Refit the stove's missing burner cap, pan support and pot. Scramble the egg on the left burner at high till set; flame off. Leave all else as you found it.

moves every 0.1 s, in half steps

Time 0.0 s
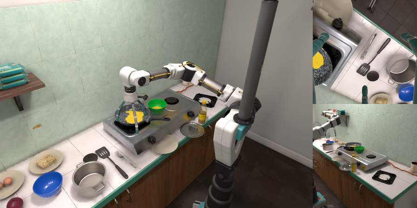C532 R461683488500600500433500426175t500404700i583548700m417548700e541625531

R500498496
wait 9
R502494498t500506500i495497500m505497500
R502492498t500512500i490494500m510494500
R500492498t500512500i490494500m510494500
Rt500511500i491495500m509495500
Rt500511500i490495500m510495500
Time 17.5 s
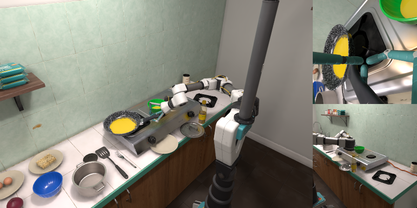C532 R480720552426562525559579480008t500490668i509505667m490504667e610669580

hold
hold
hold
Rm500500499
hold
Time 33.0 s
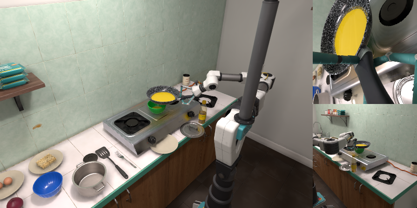C532 R539706587428562530557578476014t500483664i506510664m494510664e680657560

R600492559502514504500
R600492557502514502500e569484426
R600492559502512502500e561490428
R598492559502512504500e555492429
R600494559502512504500e551492431
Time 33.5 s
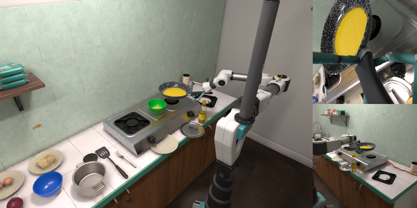C532 R561706601431562537555578470014t500483664i506510664m494510664e695654545

R600494557502514504500e542492435
R600494557504514502500e538496440
R598502557504514502500e532500446
R596506556504512504500e525504452
R597518554502512504500e521510457
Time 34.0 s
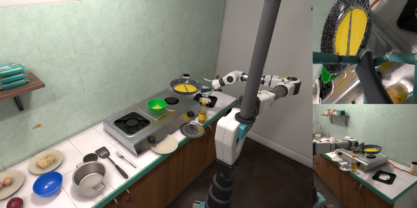C532 R583707616435562543552578465014t500483664i506510664m494510664e703653533

R594522556504512504500e519516461
R593526554504514504500e514522469
R593534552504514502500e512526475
R593536552504512502500e509532479
R591540552504512502500e507540482
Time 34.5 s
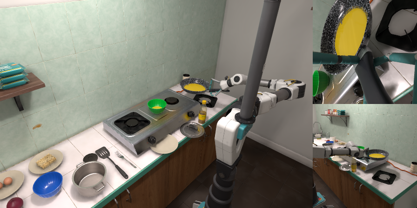C532 R604714629439562549548578461014t500483664i506510664m494510664e707655527

R587546550502512502500e505542488
R581552547502512502500e503548492
R575562543504510502500e498554500
R570574537504510502500e496558502
R560578534504508502500e492564505
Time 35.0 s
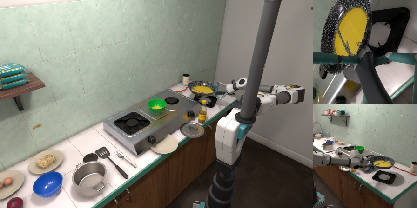C532 R622729641443562554545578457014t500483664i506510664m494510664e707663525

R550580525504508502500e489568507
R537572518504506502500e490564503
R527564510e487562507
R516548505e490552501
R508534501504502502500e490544505
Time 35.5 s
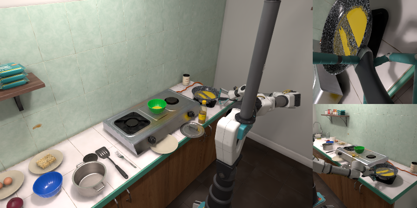C532 R630745646445562555543578455014t500483664i506510664m494510664e705673527

R502520496e492536503
R500512494e494532500
R500504494e494528502
R500500494e496526496
Re496524498
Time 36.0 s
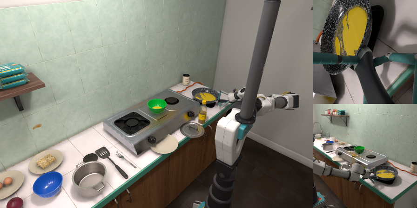C532 R631750647445562556543578455014t500483664i506510664m494510664e705676527

Re496522500
Re496520500
Re496518500
Re496518500
Re496518502
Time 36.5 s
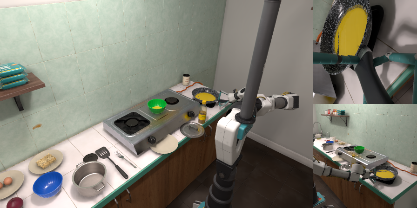C532 R631751647445562556543579456014t500483664i506510664m494510664e705676527

Re496518502
Re496518502
Re496518502
Re496516502
Rt500522485i494481490m507482490e496516502
